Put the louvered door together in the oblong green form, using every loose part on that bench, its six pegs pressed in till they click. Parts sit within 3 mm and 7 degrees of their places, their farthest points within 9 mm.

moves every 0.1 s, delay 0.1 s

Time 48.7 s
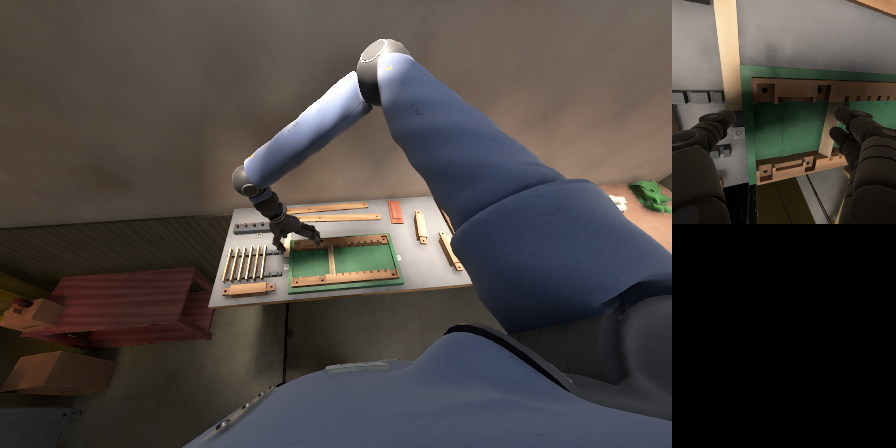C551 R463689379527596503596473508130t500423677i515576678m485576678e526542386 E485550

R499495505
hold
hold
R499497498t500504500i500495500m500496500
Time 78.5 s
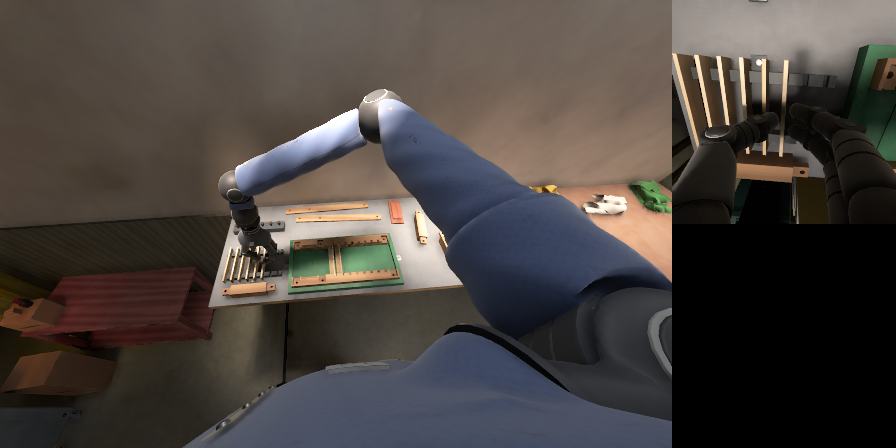C551 R426695366494600500599506509012t500482676i515517678m485517678e528565386 E485550

R499508499
R499507499
R499504498
hold
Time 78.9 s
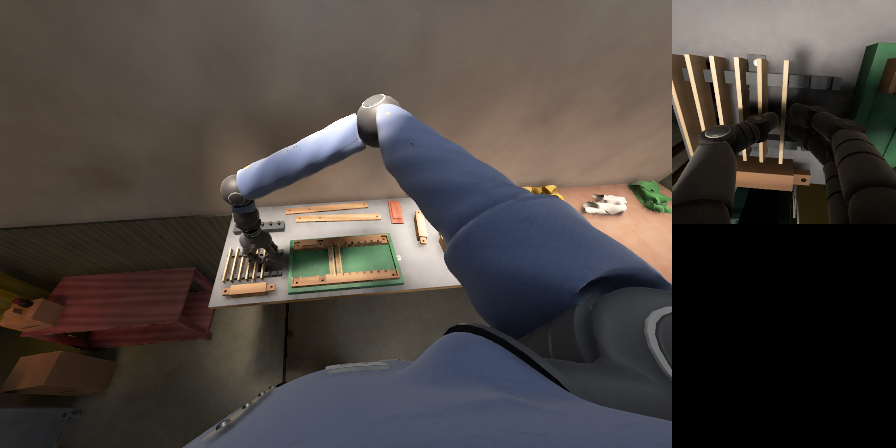C551 R426699366494600500599506509012t500482676i515517678m485517678e527567386 E485550

hold
hold
Rt500504500i500495500m500495500
hold
Rt500504500i500495500m500495500
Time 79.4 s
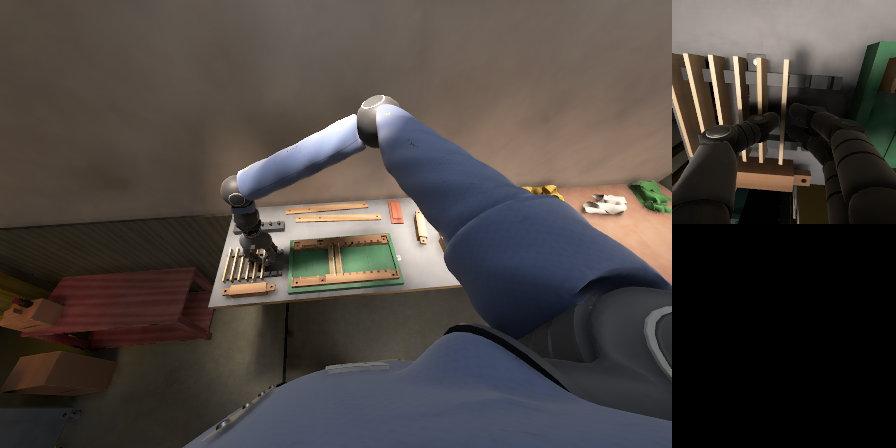C551 R426699366494600500599506509008t500484676i515515678m485514678e527568386 E485550

R500499499t500504500i500494500m500495500
Rt500499500i500494500m500499500
Rt500505498i500496498m500496498
Rt500515493i500491495m500490495
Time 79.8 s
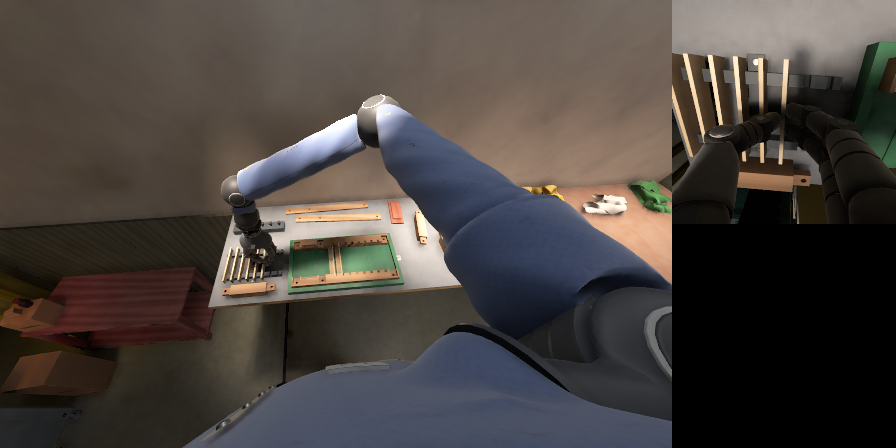C551 R426699366494600500599506509004t500485677i515510679m485511678e527568386 E485550

Rt500524488i500485491m500484492
R499493499t500524487i500483491m500483491
R499482499t500523488i500482492m500482492
R506474499500500501500i500482492
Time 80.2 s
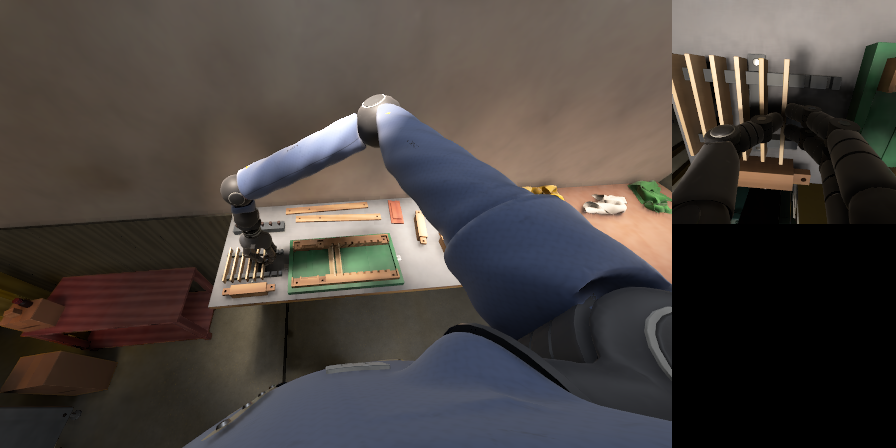C551 R426697366494600500599506509000t500488676i515510677m485510677e527567386 E485550

R517472499500500503500
R532477500499500506500e549486508
R545488501498500508500e564487507
R553497502498500509500e577493504
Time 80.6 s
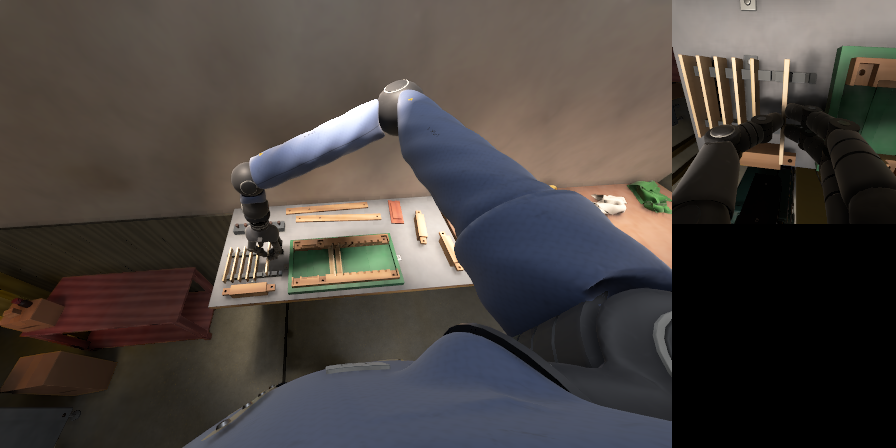C551 R436687367488599500599512509000t500488676i515510678m485510677e539560389 E485550

R555499501498499509500e583503499
R554500500498499509500e586507494
R552499500498500509500
R553499501498500509500
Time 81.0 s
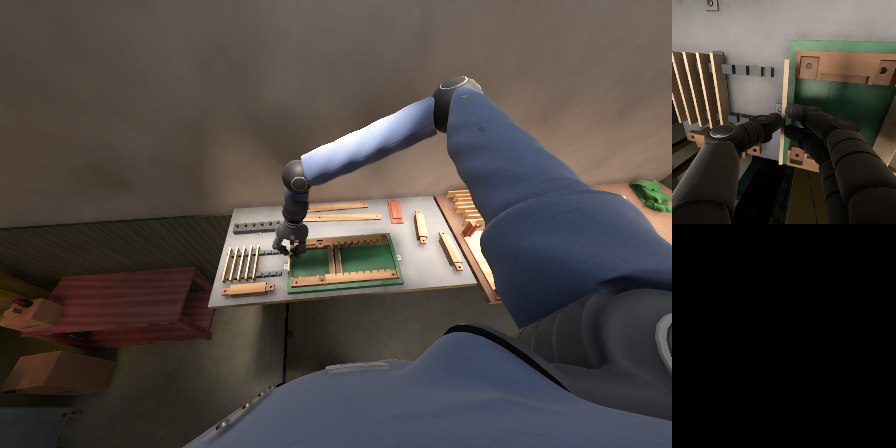C551 R457687367475597498596525509000t500488676i515510678m485510677e571559388 E485550

R553499501499499509500
R553499501499499509500
R553499500498500509500e580506466
R553500500498500509500e578502462
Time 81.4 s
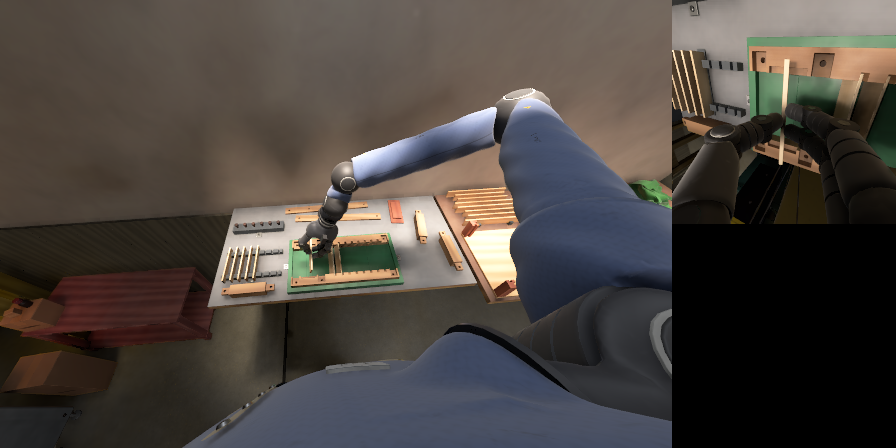C551 R479686368463593496592537509000t500488676i515510678m485510677e605562380 E485550

R553499501498500509500
R554499501498499509500
R555499502498499509500
R554500501498500509500e562501448
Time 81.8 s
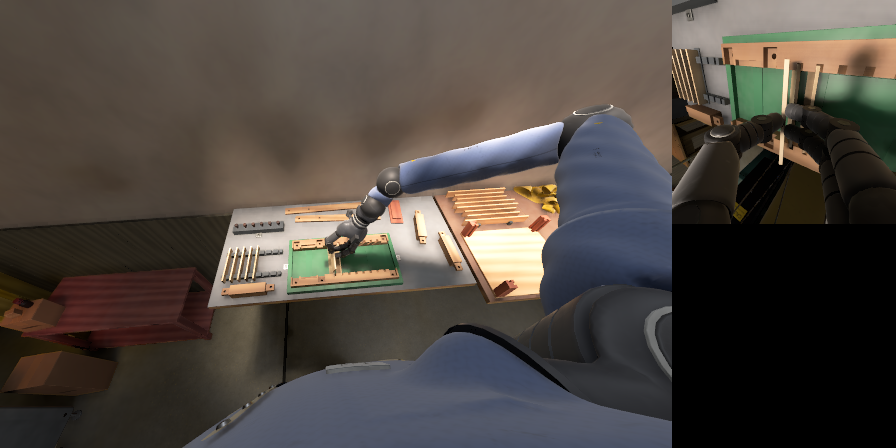C551 R501687369452587494587549508000t500488676i515510678m485510677e636563363 E485550

R544504500499500508500e547500457
R529510500499500506500
R513511500
R503505500
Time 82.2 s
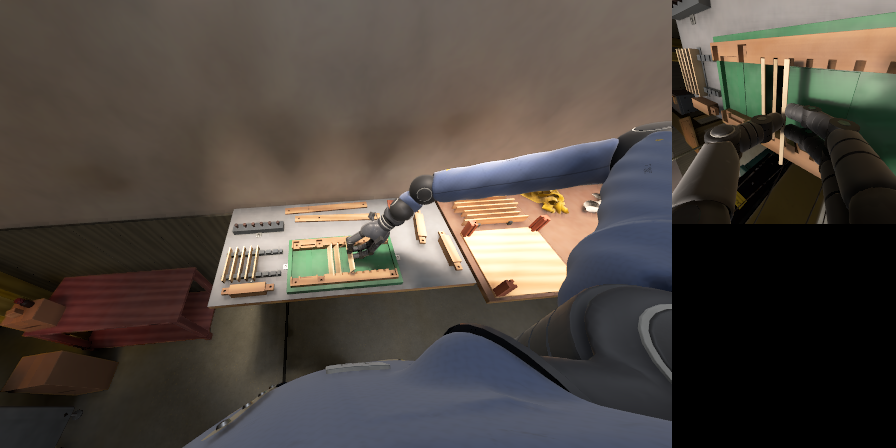C551 R517689370443582492582557507000t500488676i515510678m485510677e654564347 E485550

hold
hold
hold
hold
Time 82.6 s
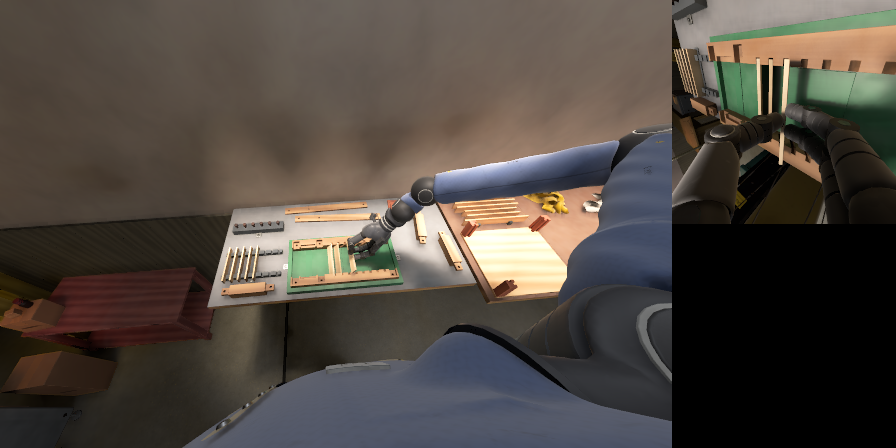C551 R518690370443582492582557507000t500488676i515510678m485510677e656565345 E485550

R500499499500500501500
R499501498500500505500
R498504498500500508500
R498504498499500506500
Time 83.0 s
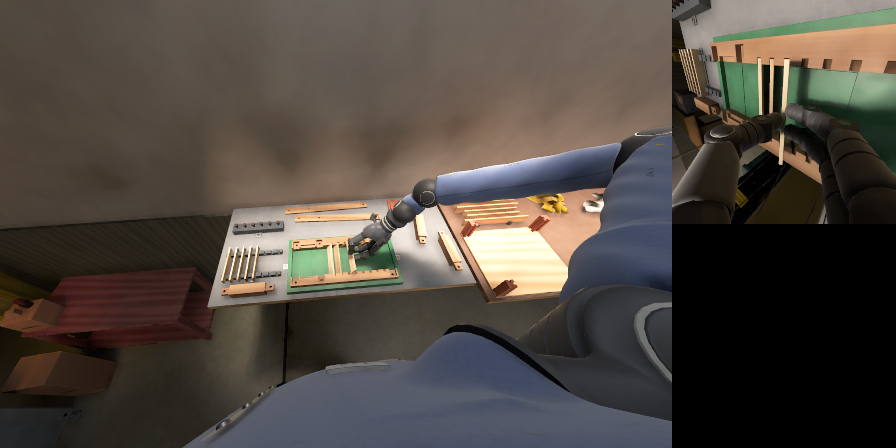C551 R518691370440579492579561507000t500488676i515510678m485510677e656565344 E485550

R498502498
R497501499499500501500
R497502500
R498502501499501500500
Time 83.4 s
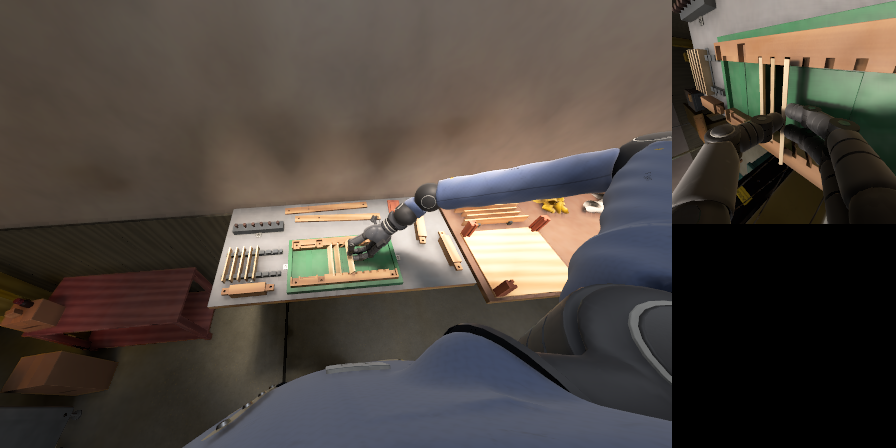C551 R517692370436577491576564506000t500488676i515510678m485510677e657567343 E485550

R498501501
R498500501
R498501499501500500500
R498501498502500500500
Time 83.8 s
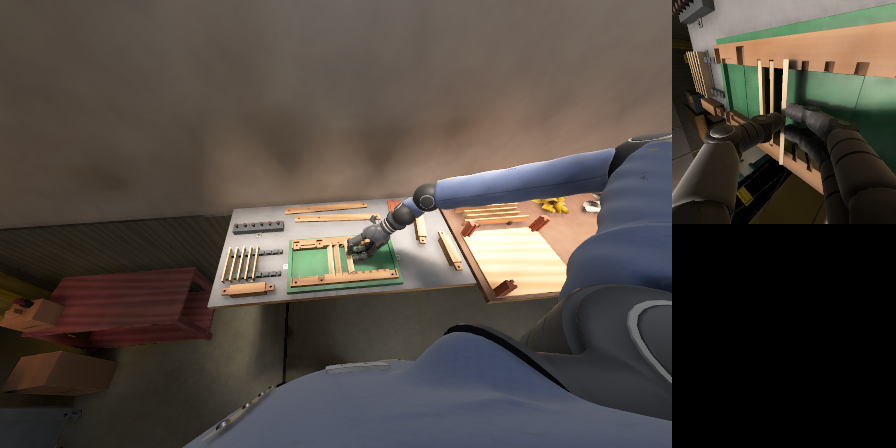C551 R516693371436577491576564505000t500488676i515510678m485510678e656568344 E485550

R498502498502500500500
R498502498502500500500
R497503497
R496503497501501500500
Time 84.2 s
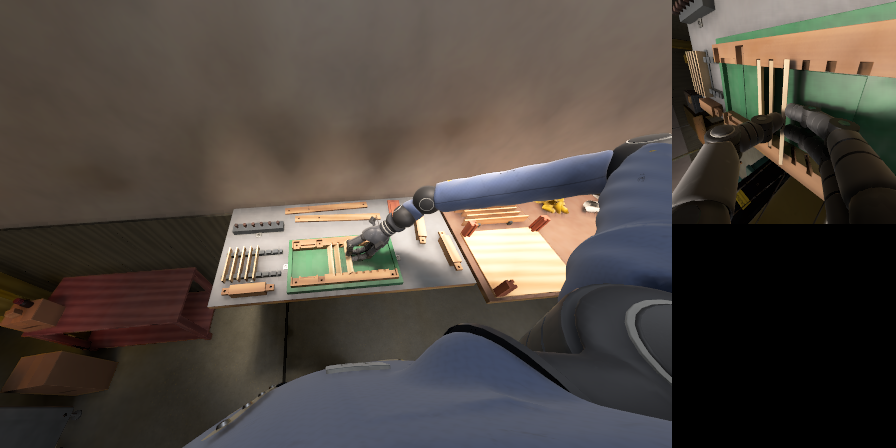C551 R515694370436577493576564507000t500488676i515510678m485510678e656569344 E485550

R495503498501501500500
R495503498
R495503498501501500500
R495503498
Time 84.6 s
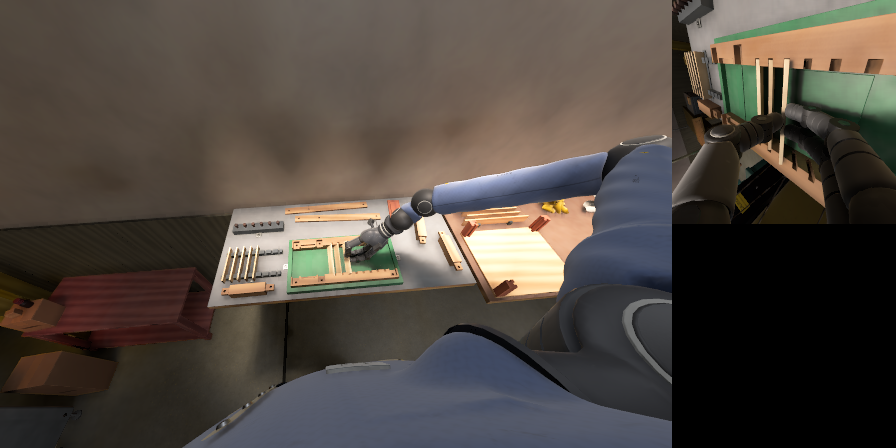C551 R514696370436577494576564507000t500488676i515510678m485510678e655570345 E485550

R495503498
R496503498501500500500
R496503498
R496503498
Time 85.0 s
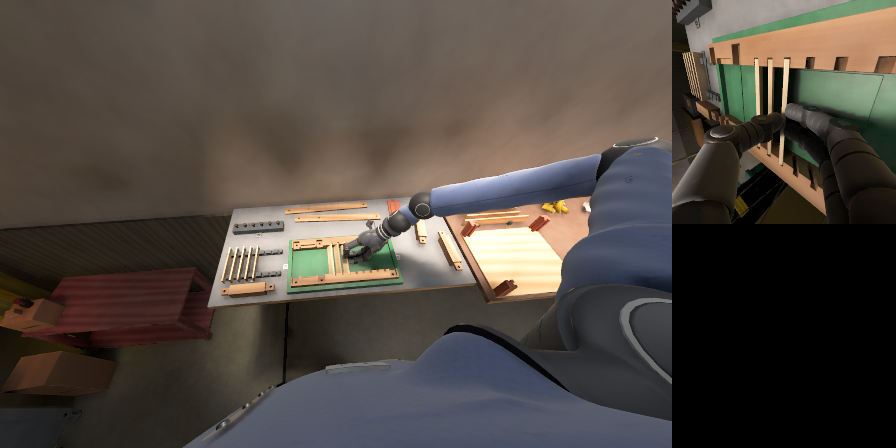C551 R512698369436577495576564507000t500488676i515510678m485510678e654572345 E485550

R496502499
hold
hold
Rt500512495i500491496m500491496
R499500499t500500501i500499500m500499500
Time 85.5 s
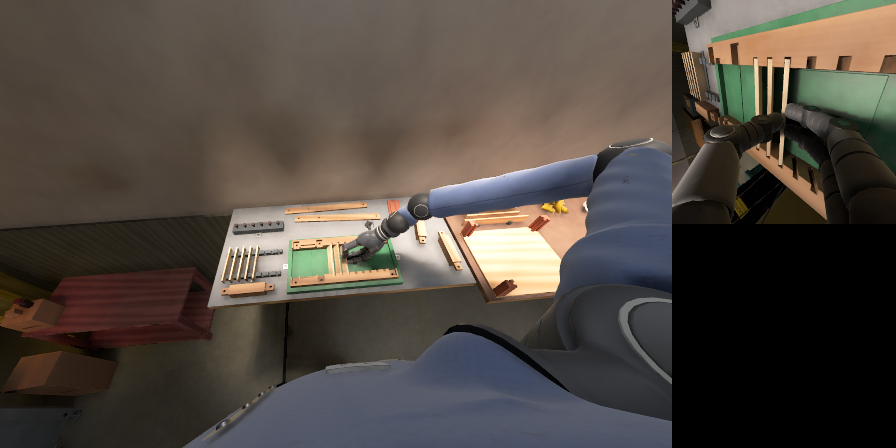C551 R511699370436577495576564507001t500487676i515511678m485511678e653572346 E485550

Rt500499500i500501500m500501500
R499499499t500498500i500502500m500503500
R500497499t500497499i500503499m500503499
R503494499i500503500
R508489499i500502500m500502500e508491493
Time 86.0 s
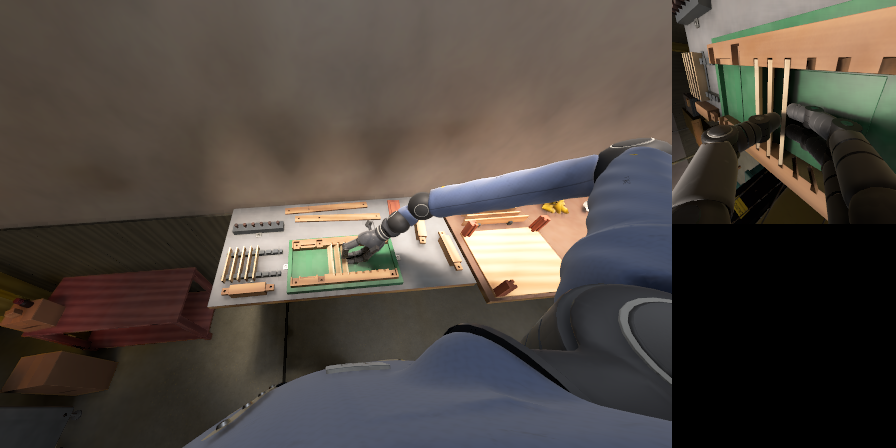C551 R512698369436577495576564507007t500484676i515513678m485513677e654572346 E485550

R510484499500500499500i500502500m500502500
R502478499500500498500t500500501i500502500m500502501
R488476498501500496500t500499501
R469482498501500493500
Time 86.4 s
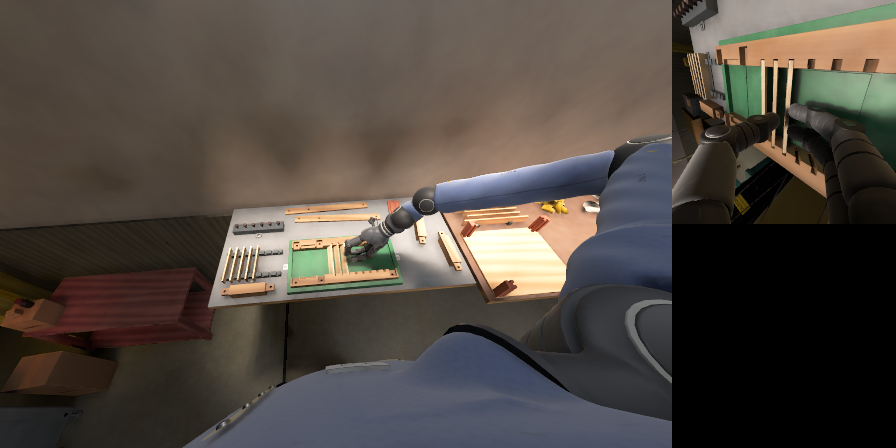C551 R514692370437578495577563507010t500483676i515516678m485516678e656569344 E485550

R451491498501500491500m500501500e455496544
R442497497501500489500e439499553
R441498498501500489500e436501550
R444498496501500490500e435506543
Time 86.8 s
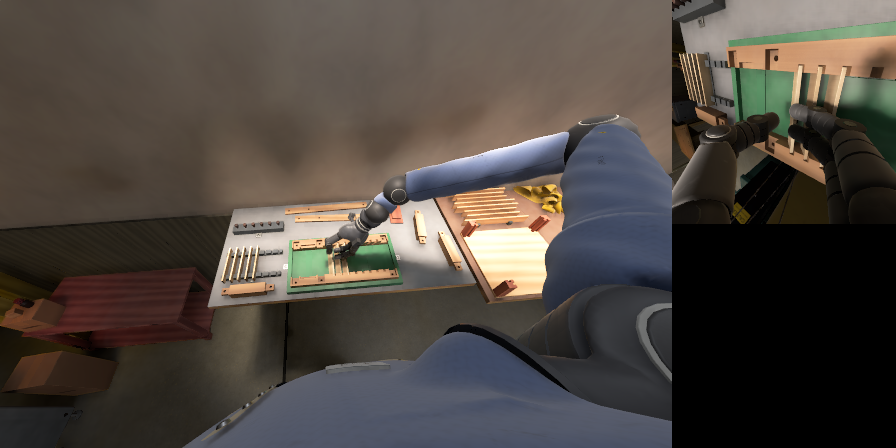C551 R495689369448585496585552508011t500482676i515516678m485517678e640567359 E485550

R445497496501500490500
R447497495501500490500
R448497497501500490500
R448498496501500490500
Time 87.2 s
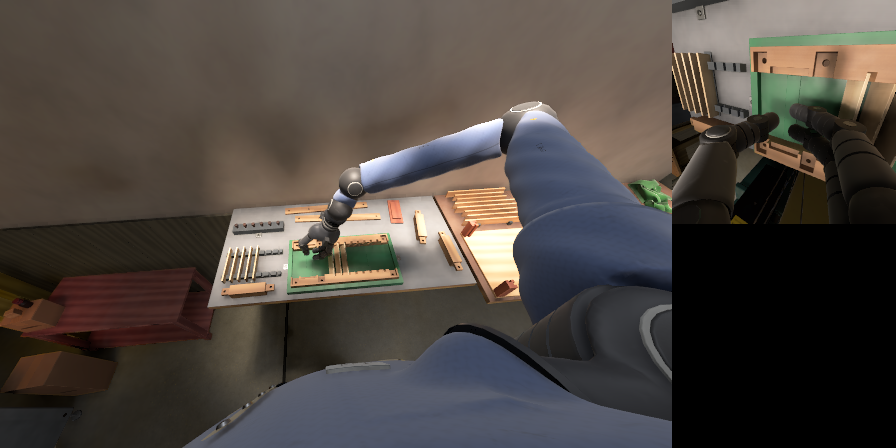C551 R473689368460591497591540508012t500482676i515516678m485517678e611568377 E485550

R447498497502500490500
R447498497502500490500e417492519
R446498496501500490500e415491514
R446498496501500490500e417490509
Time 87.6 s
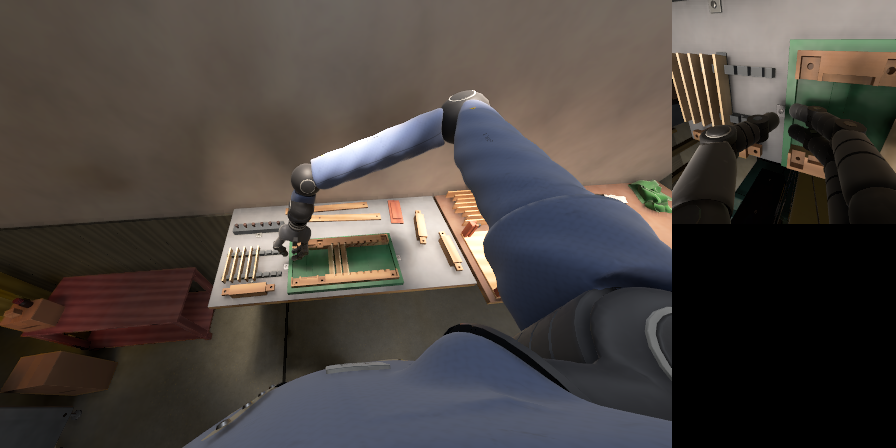C551 R452689367473596498596527509012t500482676i515516678m485517678e578566387 E485550

R446498496502500490500
R446498497502500490500
R448499496501500491500
R454502496501500492500
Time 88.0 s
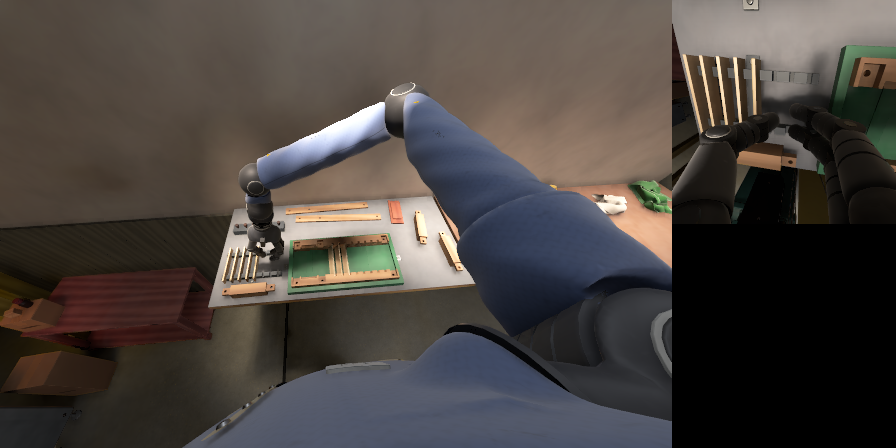C551 R430689366486599499599514509012t500482676i515516678m485517678e543562389 E485550

R469508497502501494500
R484511498501501496500
R495507499501500499500
hold
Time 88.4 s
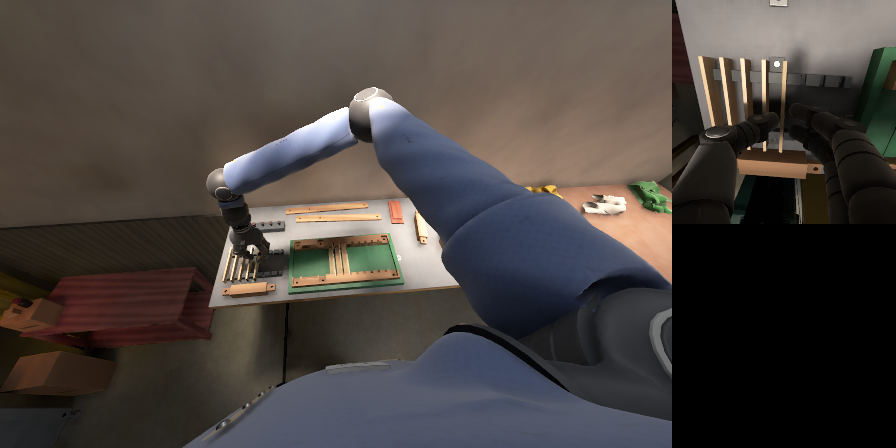C551 R420693366495600500600505508012t500482676i515516678m485517678e522563385 E485550

hold
R500498499500500500500
R499499499
hold
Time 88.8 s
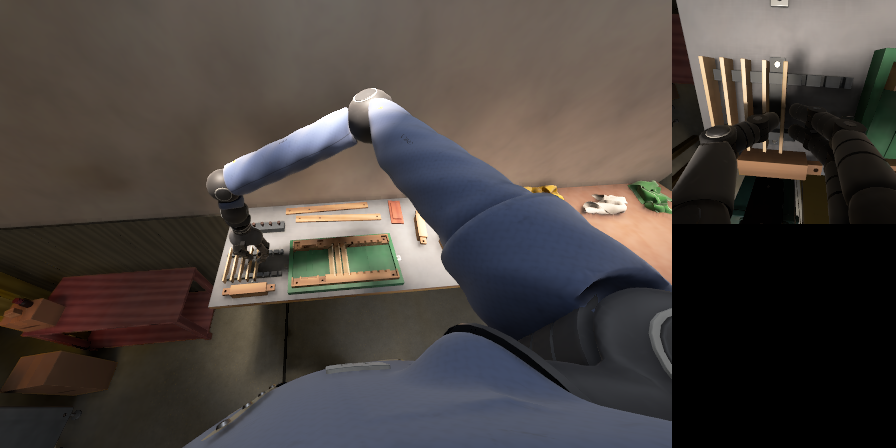C551 R419693366494600500599506509012t500482676i515516678m485517678e521564385 E485550

hold
R499504498
R499509498
R499511498
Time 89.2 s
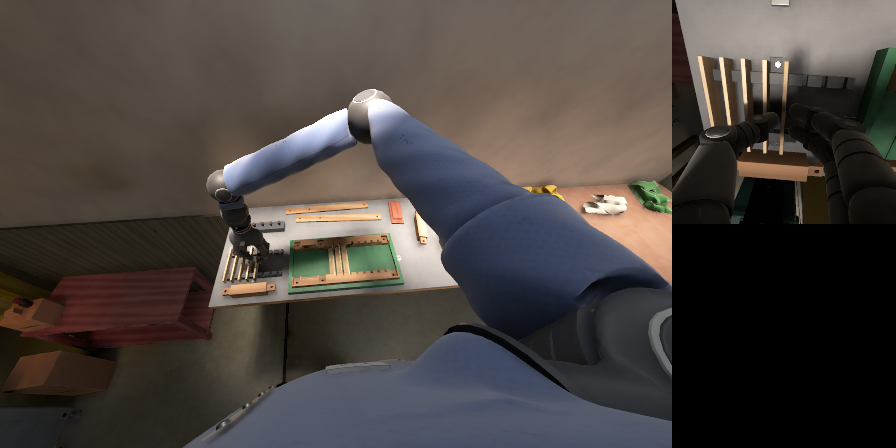C551 R419694366494600500599506509012t500482676i515516678m485517678e521564385 E485550

R499509499
R499508499
R500507499
R500504499
